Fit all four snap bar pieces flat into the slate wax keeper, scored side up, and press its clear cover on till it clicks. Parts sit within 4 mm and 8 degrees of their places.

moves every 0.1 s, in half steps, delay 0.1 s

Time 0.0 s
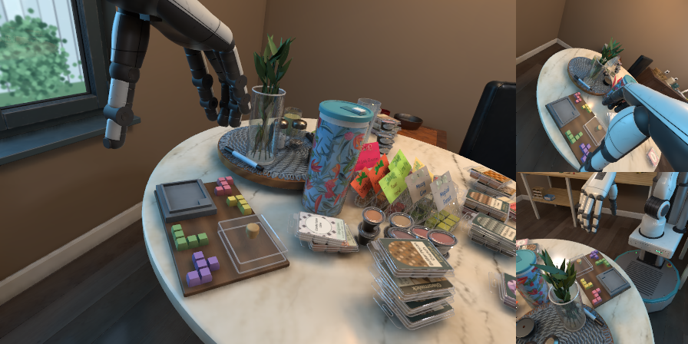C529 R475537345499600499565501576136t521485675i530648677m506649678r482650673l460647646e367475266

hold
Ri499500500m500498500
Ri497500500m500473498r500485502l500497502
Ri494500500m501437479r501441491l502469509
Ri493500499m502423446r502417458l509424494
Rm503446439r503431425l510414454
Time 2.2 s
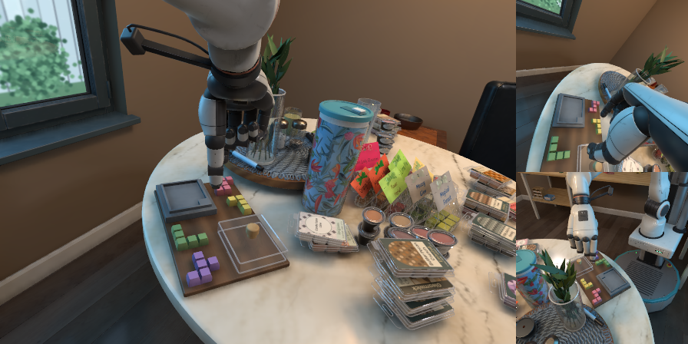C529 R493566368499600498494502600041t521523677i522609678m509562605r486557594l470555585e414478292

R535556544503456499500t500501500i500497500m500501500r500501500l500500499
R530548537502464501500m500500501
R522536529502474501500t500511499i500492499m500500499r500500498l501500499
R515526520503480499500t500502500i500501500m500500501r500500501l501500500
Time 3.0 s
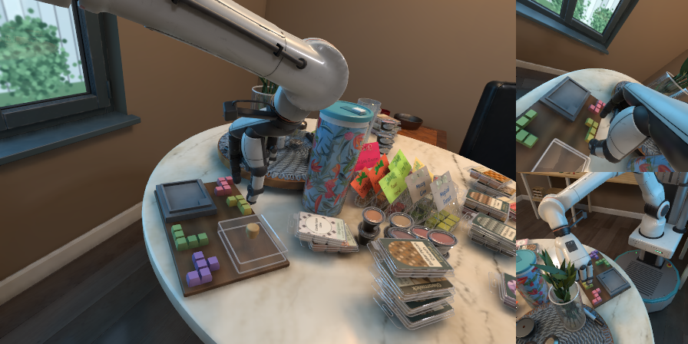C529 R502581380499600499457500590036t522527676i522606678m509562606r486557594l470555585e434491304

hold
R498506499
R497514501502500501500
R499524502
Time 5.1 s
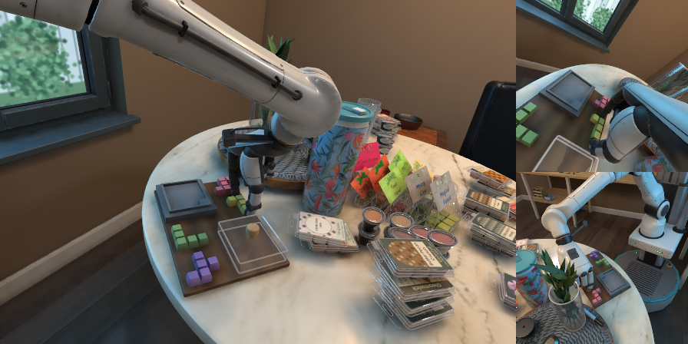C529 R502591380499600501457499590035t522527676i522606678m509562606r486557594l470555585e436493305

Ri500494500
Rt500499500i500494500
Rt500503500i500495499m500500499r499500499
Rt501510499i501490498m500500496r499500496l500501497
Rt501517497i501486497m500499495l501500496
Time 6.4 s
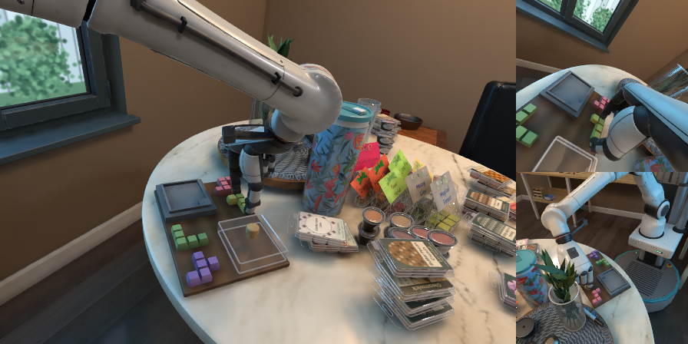C529 R502588380499600501457499590028t522531677i521601678m509562593r486558583l469558575e434492304

R491466496502524501500m500501497r500501497l500501497
R485476495502536501500
R480486496500546500500m500502498r499502498
R477490497501552498500
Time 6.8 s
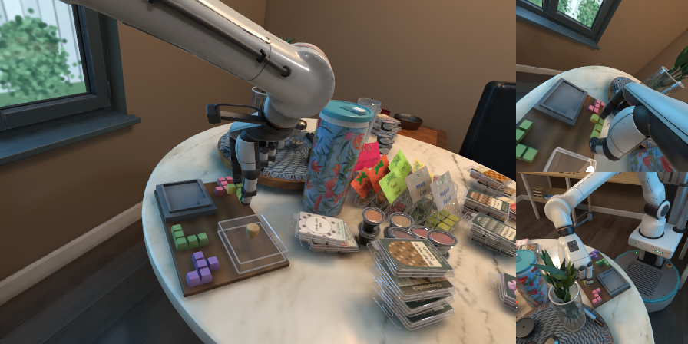C529 R500582379498600501477499597029t522531677i521601678m509563590r486559580l469559572e425485299

R476494494503556497500
R475496493503556497500
R475496493501558498500
R476496496501556498500
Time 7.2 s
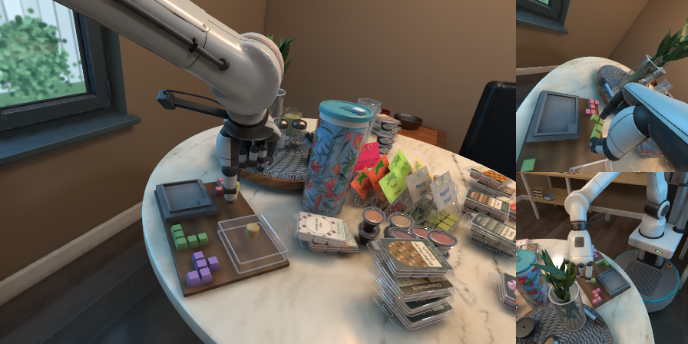C529 R495581379499600502519498598030t522531677i521601678m509564589r485560579l469559572e411478293

R480496496502550496500
R480498496502544496500
R482498496501538498500
R484498497501534498500
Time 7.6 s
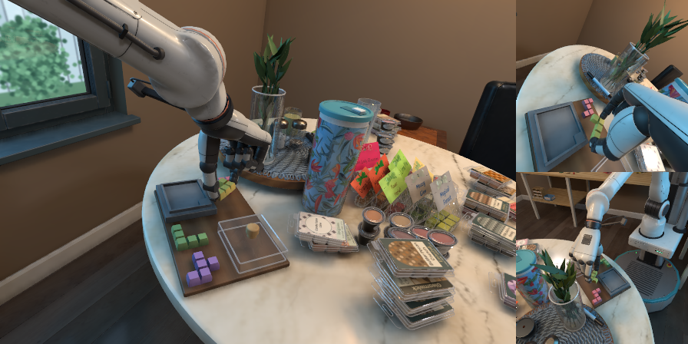C529 R491581378500600503554498584030t522531677i521601678m509564589r485560579l469559572e401474289

R486498498499530497500t500516497r500501500
R487496499499528497500
R487498499498528499500
R487498499500528500500
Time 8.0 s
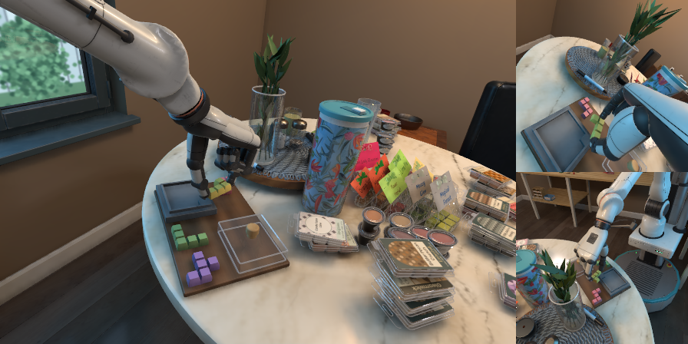C529 R488581377501600503572497569030t521531677i521601678m509564589r486561579l469559572e396474287

R486498498500528500500
R486498498498528499500
R486498498498532499500
R486500498498538499500
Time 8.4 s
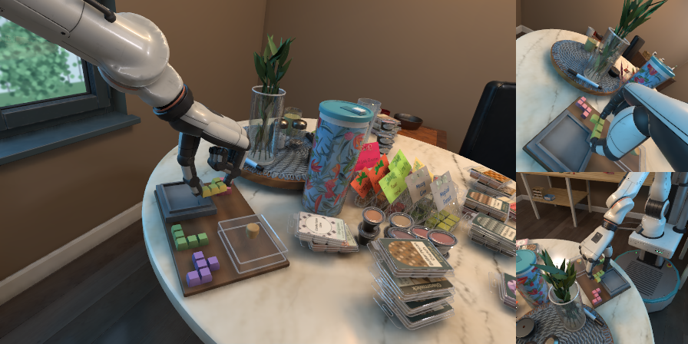C529 R485581377502600502586497552030t521531677i521601678m509564589r486561579l469559572e394473286

R484500497498540499500
R482500496499546497500
R480498496499552497500
R478498495498556499500
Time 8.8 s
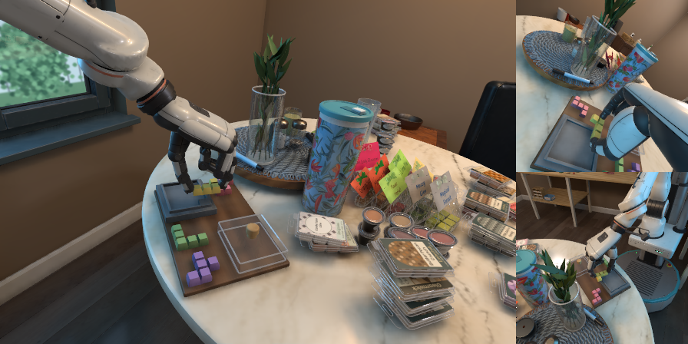C529 R481581376504600502599496515030t521531677i521601678m509564589r486561579l469559572e393473288

R477500497497558501500
R477502497497558501500
R478502495497556501500
R478502495497558501500
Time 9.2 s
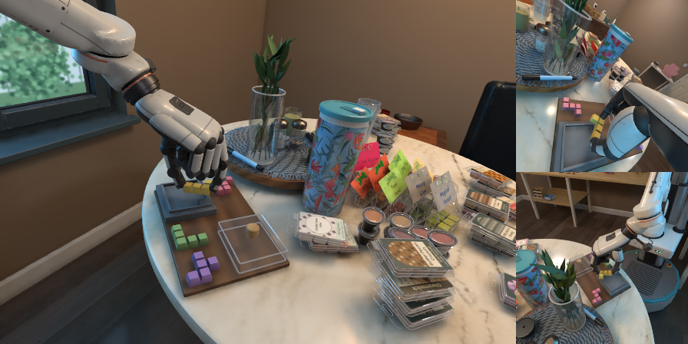C529 R477580376505600500597495477030t521531677i521601678m509564589r486561579l469559572e396475296

R478500495497558503500
R476502496497556503500
R478502495497556503500
R478502495497552503500
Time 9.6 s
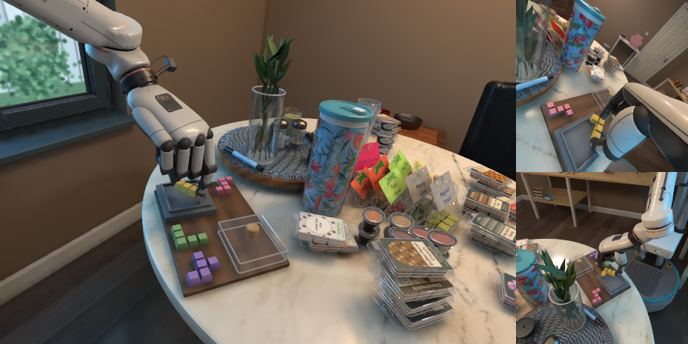C529 R472580375505600498579495439030t521531677i521601678m509564589r486561579l469559572e400479307

R480502496497548503500
R485500495499540502500
R486500496499534502500
R489500495498526504500
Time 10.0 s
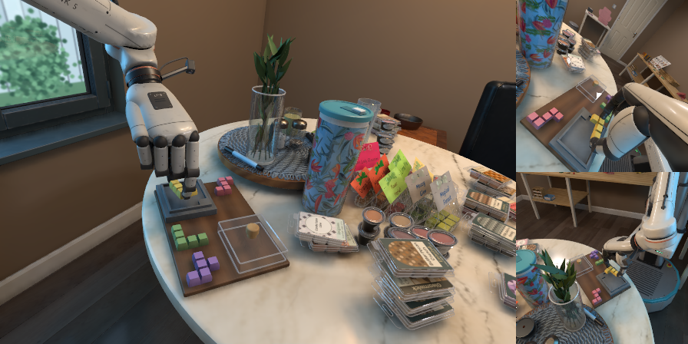C529 R468580374504600496551494414030t521531677i521601678m509564589r486561579l469559572e403483315

R493502497498520504500
R495500496499512502500
R497500497
hold
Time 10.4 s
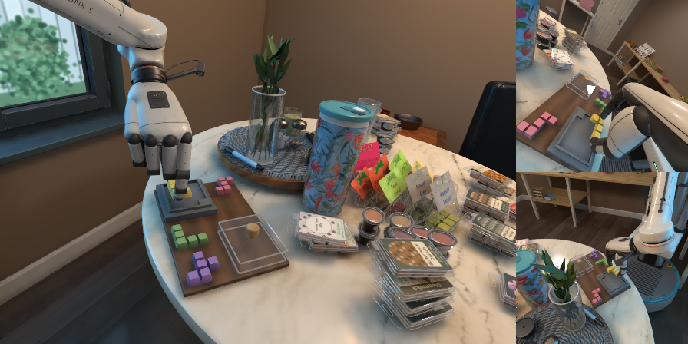C529 R467581374502600495543494410030t521531677i521601678m509564589r486561579l469559572e404484317

hold
R499504497497500501500
R500512496496502500500
R499516497497502501500
R499514497
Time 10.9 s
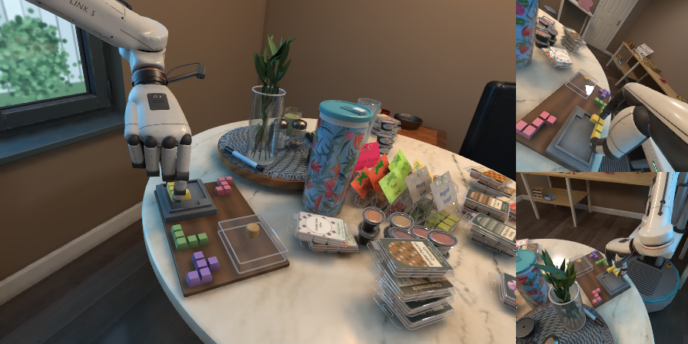C529 R467583374502600492542492410030t521531677i521601678m509564589r486561579l469559572e405485319

R499512497
R500510496
R500506496
R500502496
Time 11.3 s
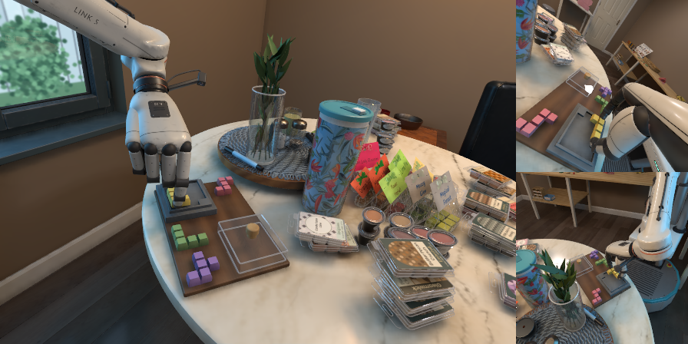C529 R466586373501600492542492410030t521531677i521601678m509564589r486561579l469559572e405486319

R499500497
R499500497
hold
hold
Rt500512498i502488498
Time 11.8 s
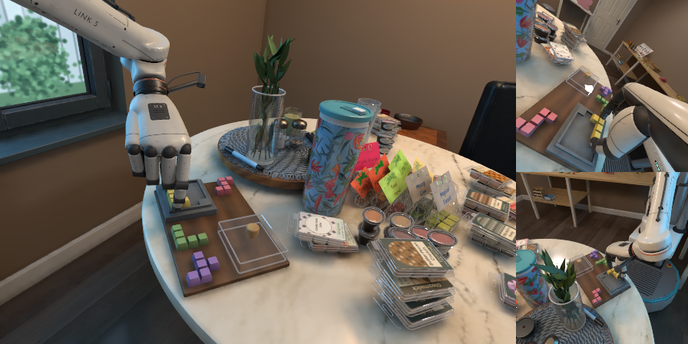C529 R466586373501600492542493409030t521531677i521601678m509564589r486561579l469559572e405486319

Rt500504499i501496499
Rt500499500i500501500
Rt500499500
Rt500498500i499502500
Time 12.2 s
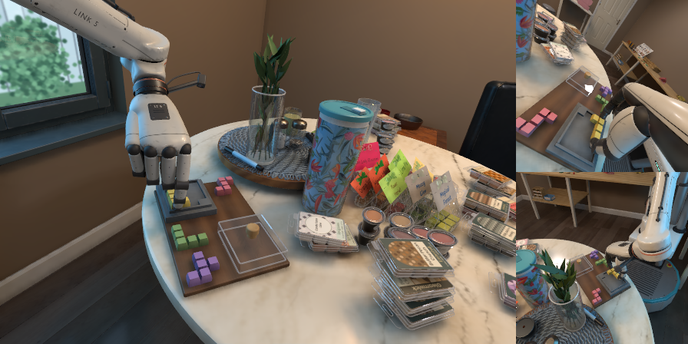C529 R466586373501600493542493409033t520529677i521603678m509564589r486561579l469559572e405486319

Rt500498500i500502500
Rt500495500i500505500m500499503r500499502l500499502
Rt501497500m500499508
Ri501502500m500497511r500497508l501497507
Rm500499510r500498506l501498504
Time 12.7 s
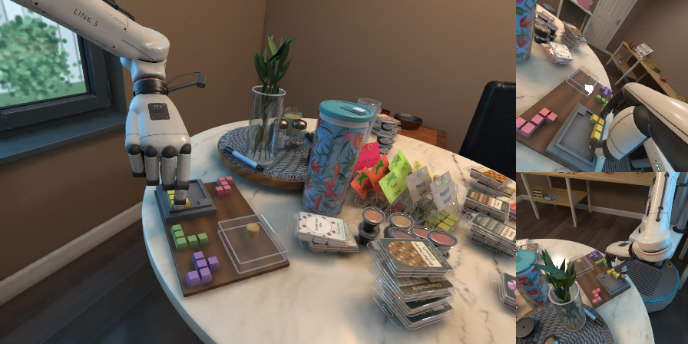C529 R466586373501600493542493409037t521526677i521607678m509562597r486559583l469558575e405486319

R499496497m500500508r500496506l501498508
R499486497r500498505
R502476501m500500503l501499506
R512470512503500497500r500500503
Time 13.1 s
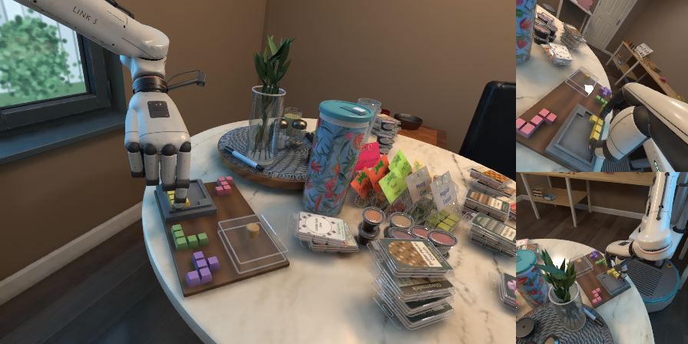C529 R466584373501600493542493409037t522526677i522607678m509562605r486556591l469555583e405485318

R526472525506500492500r500501502
R543484541509500489500r500501502
R555496555513500486500
R557500558513498486500
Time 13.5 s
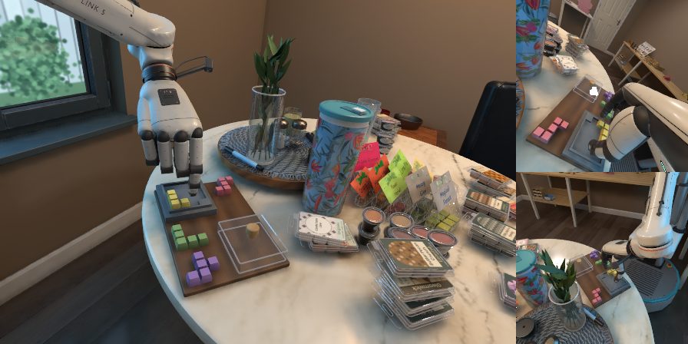C529 R477580384510599500541495409037t521526677i522607678m509562605r486557593l470555585e407488322

R553500554513498486500
R548500545515498487500
R540498537512498488500
R529498528509500491500
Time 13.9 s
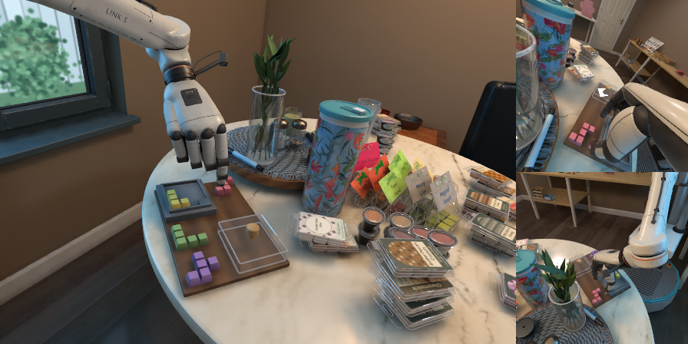C529 R487581394518598507542498409037t521526677i522607678m509562605r486557593l470555585e411493328

R520498520507500494500
R511498509
hold
R498500499
